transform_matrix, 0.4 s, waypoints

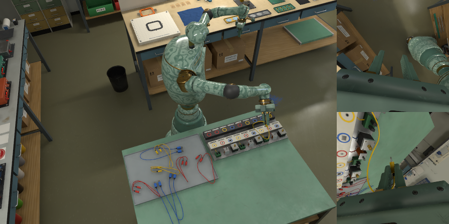R 577 -341 191, 18 -74 -64, 90 -14 41, 10. L 359 500 265, 0 0 -100, -23 -97 0, 41. Base. Camera 330 -1488 1640, -21 61 -77, 97 22 -9
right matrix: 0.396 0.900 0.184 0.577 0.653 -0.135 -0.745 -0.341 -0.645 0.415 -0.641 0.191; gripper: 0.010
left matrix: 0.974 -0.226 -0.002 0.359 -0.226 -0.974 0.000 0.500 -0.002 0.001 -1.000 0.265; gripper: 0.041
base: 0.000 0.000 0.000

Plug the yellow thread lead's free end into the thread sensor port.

right matrix: -0.070 0.989 0.132 0.572 0.588 0.148 -0.795 -0.286 -0.806 0.022 -0.592 0.122; gripper: 0.000
left matrix: 0.974 -0.225 0.000 0.359 -0.225 -0.974 0.000 0.499 0.000 0.000 -1.000 0.265
